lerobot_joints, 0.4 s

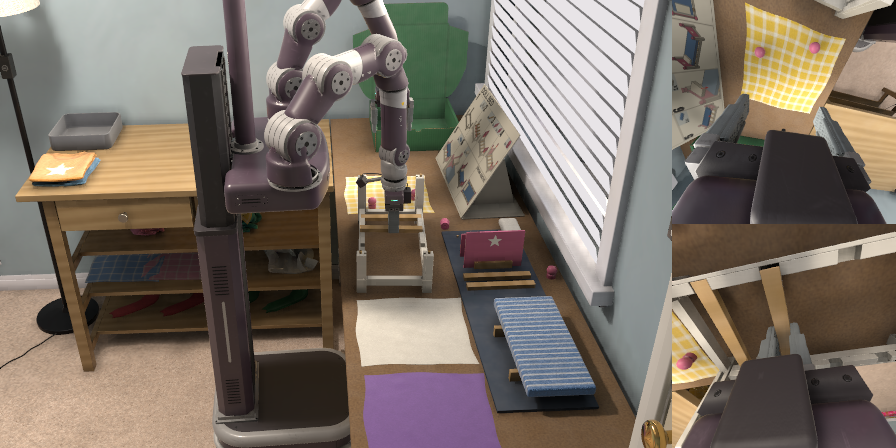R joints -33 41 30 106 -5 2 44, 327 -16 825, 1 0 -100, -11 -99 0, 19. L joints 18 19 14 121 1 26 -108, 362 287 993, 0 -1 -100, -100 -1 0, 94. Torso joints 758. Base. Camera 50 -1794 1876, 6 86 -50, 100 -8 -2
{"right_j1.pos": -33.0, "right_j2.pos": 41.4, "right_j3.pos": 30.1, "right_j4.pos": 105.7, "right_j5.pos": -4.8, "right_j6.pos": 2.2, "right_j7.pos": 43.9, "right_grip.pos": 20, "left_j1.pos": 18.1, "left_j2.pos": 18.9, "left_j3.pos": 14.3, "left_j4.pos": 120.9, "left_j5.pos": 0.6, "left_j6.pos": 26.1, "left_j7.pos": -108.0, "left_grip.pos": 100, "t1.pos": 758.5, "forward.pos": 0.0, "left.pos": 0.0, "turn_left.pos": 0.0}

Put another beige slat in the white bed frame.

{"right_j1.pos": -33.2, "right_j2.pos": 41.9, "right_j3.pos": 30.1, "right_j4.pos": 105.4, "right_j5.pos": -4.7, "right_j6.pos": 1.9, "right_j7.pos": 44.0, "right_grip.pos": 0, "left_j1.pos": 18.1, "left_j2.pos": 18.9, "left_j3.pos": 14.3, "left_j4.pos": 120.9, "left_j5.pos": 0.6, "left_j6.pos": 26.1, "left_j7.pos": -108.0, "left_grip.pos": 100, "t1.pos": 758.5, "forward.pos": 0.0, "left.pos": 0.0, "turn_left.pos": 0.0}
